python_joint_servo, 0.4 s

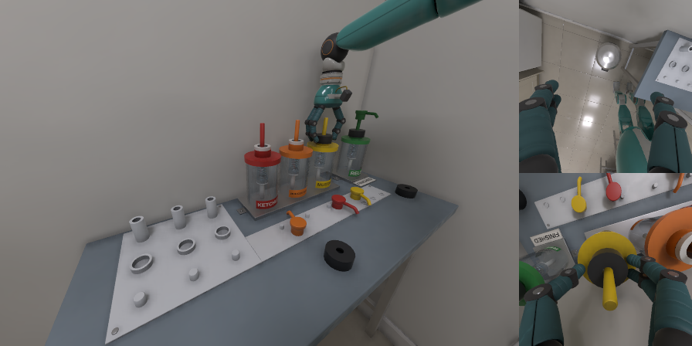R joints 82 94 -88 70 110 -78 -73, 423 -604 177, -4 2 -100, 45 90 0, 59, tips 0 -38 145, 12 38 147, -12 38 147. L joints 116 74 -86 88 -68 98 -51, 490 290 369, 0 0 -100, 0 -100 0, 126, tips 0 75 145, 12 -74 147, -12 -74 147. Torso joints 472. Base. Head -45 24. Camera 174 -65 294, 65 -64 -41, -70 -71 0
right.servo_j([1.430, 1.649, -1.533, 1.224, 1.913, -1.363, -1.266])
right.gripper.move(0.059)
right.move_thumb(0.000, -0.038, 0.145)
right.move_index(0.012, 0.038, 0.147)
right.move_middle(-0.012, 0.038, 0.147)
left.servo_j([2.031, 1.300, -1.498, 1.536, -1.186, 1.702, -0.897])
left.gripper.move(0.126)
left.move_thumb(0.000, 0.075, 0.145)
left.move_index(0.012, -0.074, 0.147)
left.move_middle(-0.012, -0.074, 0.147)
torso.move(0.472)
base.move(0.000, 0.000, 0.000)
head.move(-0.779, 0.418)

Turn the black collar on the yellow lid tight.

right.servo_j([1.427, 1.643, -1.526, 1.219, 1.911, -1.363, -2.155])
right.gripper.move(0.045)
right.move_thumb(0.000, -0.034, 0.145)
right.move_index(0.012, 0.031, 0.147)
right.move_middle(-0.012, 0.030, 0.147)
left.servo_j([2.030, 1.298, -1.499, 1.535, -1.186, 1.701, -0.897])
head.move(-0.777, 0.419)
